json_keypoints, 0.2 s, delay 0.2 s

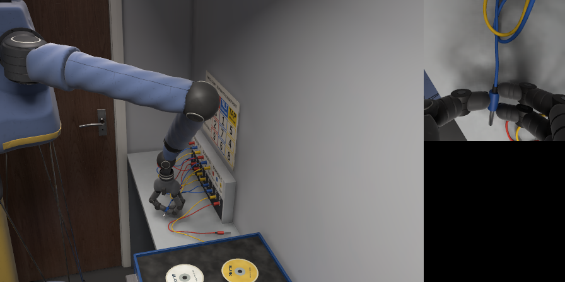R 549 -265 27, 5 5 -100, 76 -65 0, 8, tips 0 -17 158, 15 14 160, -15 13 159. Base. Camera -64 -1661 1144, 45 77 -45, 88 -48 6
{"arm": {"points": [542.9, -270.5, 146.9, 538.1, -255.6, 27.1, 559.2, -273.5, 27.2], "thumb": [0.0, -16.8, 157.8], "index": [15.2, 13.5, 159.9], "middle": [-15.2, 13.2, 159.3]}, "base": [0.0, 0.0, 0.000]}

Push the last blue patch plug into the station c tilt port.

{"arm": {"points": [557.4, -271.4, 230.7, 557.4, -260.8, 110.7, 565.9, -278.9, 110.8], "thumb": [0.0, -8.8, 153.9], "index": [15.2, 7.4, 157.2], "middle": [-15.2, 8.4, 157.1]}, "base": [0.0, 0.0, 0.001]}
